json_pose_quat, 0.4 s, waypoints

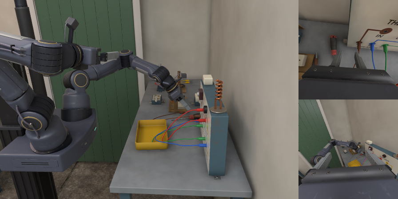R 328 -204 486, 32 94 -13, 94 -33 -12, 110. L 636 233 108, 61 0 -79, 0 -100 0, 41. Base. Camera 573 -1003 625, -11 93 -36, 99 9 -5
{"right": {"position": [0.328, -0.204, 0.486], "rotation": [0.415, -0.635, -0.401, -0.513], "gripper": 0.110}, "left": {"position": [0.636, 0.233, 0.108], "rotation": [0.000, -0.947, -0.002, -0.321], "gripper": 0.041}, "base": [0.000, 0.000, 0.000]}

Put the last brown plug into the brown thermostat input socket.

{"right": {"position": [0.329, -0.204, 0.486], "rotation": [0.415, -0.635, -0.401, -0.514]}, "left": {"position": [0.601, 0.323, 0.098], "rotation": [-0.003, -0.945, 0.006, -0.326], "gripper": 0.056}, "base": [0.000, -0.001, 0.000]}
